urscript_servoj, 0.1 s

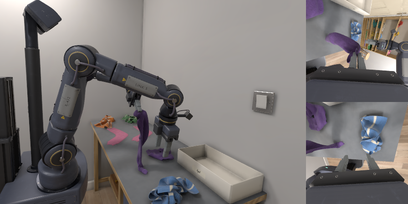R joints -12 15 -35 90 4 75 -23, 426 -335 951, 0 25 -97, 1 -97 -25, 55. L joints 3 27 40 92 11 51 26, 431 -78 1053, 0 -77 -64, 0 -64 77, 3. Torso joints 409. Base. Camera 94 -906 1231, 44 89 -14, 90 -44 4
servoj([-0.2018, 0.2587, -0.6045, 1.5732, 0.0619, 1.3148, -0.4068]) # right
rq_move(127) # right
servoj([0.0486, 0.4631, 0.6982, 1.6071, 0.1951, 0.8905, 0.4524]) # left
rq_move(248) # left
set_torso([0.409])
set_base([0.000, 0.000, 0.0000])

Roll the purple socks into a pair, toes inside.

servoj([-0.2018, 0.2584, -0.6045, 1.5753, 0.0617, 1.3129, -0.4068]) # right
servoj([0.1331, 0.4873, 0.7231, 1.6311, 0.1860, 0.8804, 0.3922]) # left
rq_move(255) # left
